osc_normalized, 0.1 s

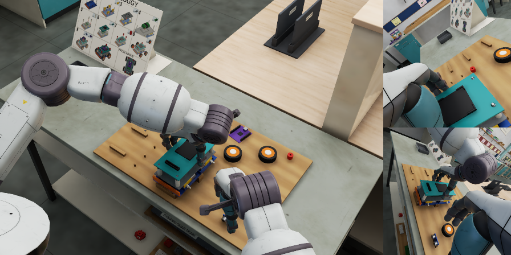R 633 -250 990, 0 0 -100, 71 70 0, 85, tips 21 6 153, 34 110 155, 9 111 155. L 786 4 879, 0 2 -100, -1 -100 -2, 94, tips 21 -1 153, 34 -116 155, 9 -116 155. Base. Camera 111 -545 1905, 54 42 -72, 61 -79 0

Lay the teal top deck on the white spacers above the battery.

[0.000, 0.000, 0.000, 0.000, 0.000, 0.000, -0.42, 0.000, 0.000, 0.000, 0.000, 0.000, 0.000, 0.000, 0.000, 0.000, 0.003, 0.002, -0.008, 0.000, 0.000, 0.000, -0.34, 0.000, 0.000, 0.000, 0.000, 0.000, 0.000, 0.000, 0.000, 0.000, 0.000, 0.000, 0.000]
